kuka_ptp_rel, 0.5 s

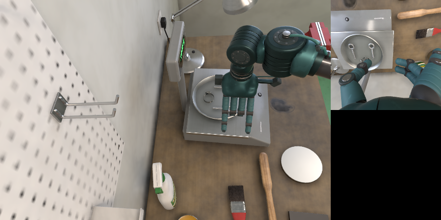R joints 22 19 76 -1 85 -107, 526 -201 267, 0 0 -100, 7 100 0, 56, tips 0 -45 142, 35 103 129, 12 29 131, -12 29 131, -35 103 129. Camera 609 268 985, 17 -52 -84, -99 -9 -14

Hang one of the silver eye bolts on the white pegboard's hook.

PTP_REL {A1 3.82, A2 7.29, A3 -1.56, A4 -1.74, A5 -5.84, A6 -1.71}
GRIP(26.1)
SET_thumb({thumb_x 0.0, thumb_y 14.2, thumb_z -9.0})
SET_middle({middle_x 0.0, middle_y -9.0, middle_z -0.7})
SET_ring({ring_x 0.0, ring_y -9.0, ring_z -0.7})
